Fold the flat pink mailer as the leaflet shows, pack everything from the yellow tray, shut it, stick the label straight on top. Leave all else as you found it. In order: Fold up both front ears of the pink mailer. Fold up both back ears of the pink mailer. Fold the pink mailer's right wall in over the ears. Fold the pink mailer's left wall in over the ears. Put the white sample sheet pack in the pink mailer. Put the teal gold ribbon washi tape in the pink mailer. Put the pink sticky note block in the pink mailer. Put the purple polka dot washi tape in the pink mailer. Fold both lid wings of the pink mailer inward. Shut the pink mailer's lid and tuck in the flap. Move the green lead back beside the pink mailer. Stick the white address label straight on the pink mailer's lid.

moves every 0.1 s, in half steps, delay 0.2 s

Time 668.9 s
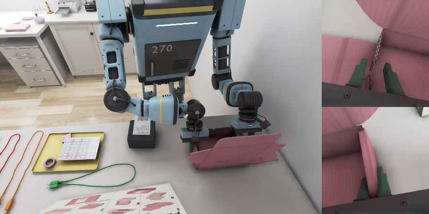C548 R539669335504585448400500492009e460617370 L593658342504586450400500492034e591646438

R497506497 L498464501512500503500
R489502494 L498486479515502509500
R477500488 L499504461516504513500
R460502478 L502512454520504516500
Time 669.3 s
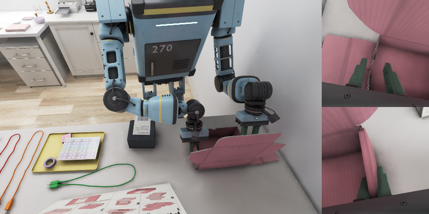C548 R538669334505585447400500492009e459617370 L593649341501591458400498493034e592642428

R447504473 L509518461522504515500
R442504471e447488494 L518528475523504512500
R442504471 L528540490525502509500
R443502468 L538550501528500505500
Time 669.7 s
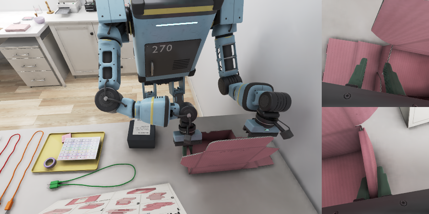C548 R528669329505585447400500491009e450616369 L595653333490596473401489495034e593634416

R446504471 L540556507528500503500
R454504474 L535550505525500502500
R466508482500498500500 L524546505520500500500
R482516493 L512544503513500494500
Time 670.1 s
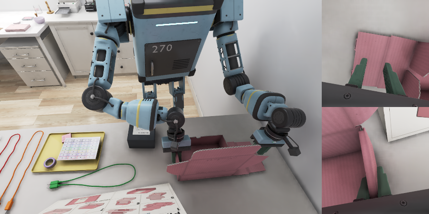C548 R518669323505585447400501491009e441614369 L602662333487599491401486493034e597630412

R493522499 L503544501506500493500
R496522500 L497538499502500495500
L498530501
hold
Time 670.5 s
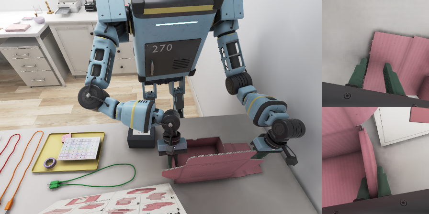C548 R515669321505586450400501491009e438613369 L605672334490600499401490492034e597627409

L499506498
hold
hold
L491506499
L484506498501498502500
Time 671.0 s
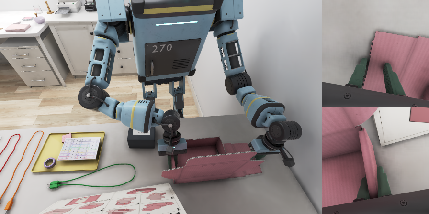C548 R515669321505586450400501491009e438613369 L605673334491600499401491491034e597627409

L482504499501498502500
hold
L489500500
L489494500
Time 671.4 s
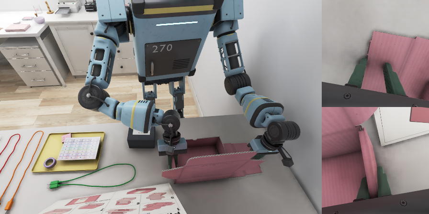C548 R515669321505586450400501491009e438613369 L603673334492600499401492490035e596628409

L488484498500500504500
L486472497499500507500
L481462495496500511500
L474458496494502511500
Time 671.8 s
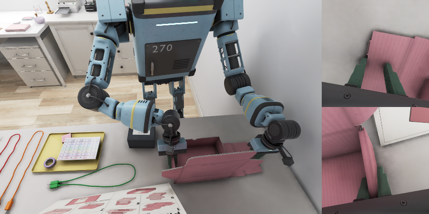C548 R515669321505586450400501491009e438613369 L603670334491600499401491490035e596628409

L466458497495502513500
L462462497495500513500
L457468497496500511500
L464478496495502509500
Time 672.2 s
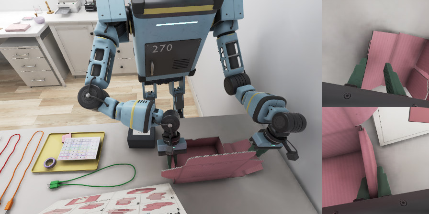C548 R515669321505587450400501491009e438613369 L599661334484599494402484491035e595628409

L499494498494502502500
L543510499491500493500
L574518501487498486500
L584522503488496483500
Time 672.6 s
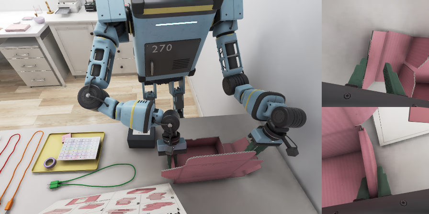C548 R515669321505587450400501491009e438613369 L599658333485598490402484492034e596629410

L571532502490496482500
L549540498491498484500
L525548498493498488500
L508546499493498490500
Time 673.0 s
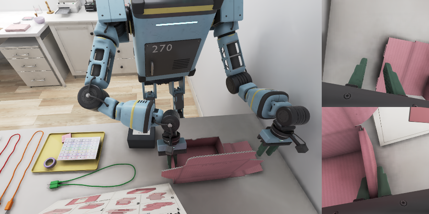C548 R515669321505586450400501490009e438613369 L614665334497598482401496491034e602631416

L487526495492500497500
L474500489491502504500
L467482488488504512500
L457474490485506522500
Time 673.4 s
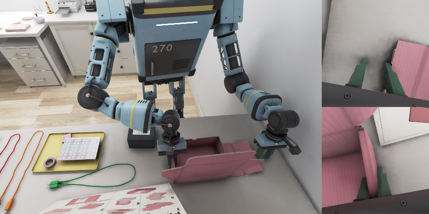C548 R515669321505587450400501491009e438613369 L613670333500597476400498491033e600634420

L440472493484510529500
L427474492481514532500
L418480492482516534500
L431472490482514529500
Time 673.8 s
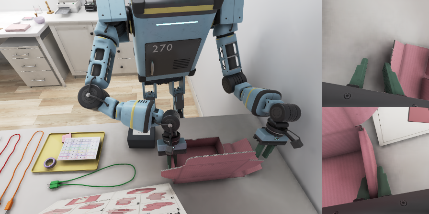C548 R515669321505587450400500491009e438613369 L603663332482592464402480498033e597637422

R500518500492500501500 L444474491486510523500
L458480494490508517500
L476490495493506509500
L490498498
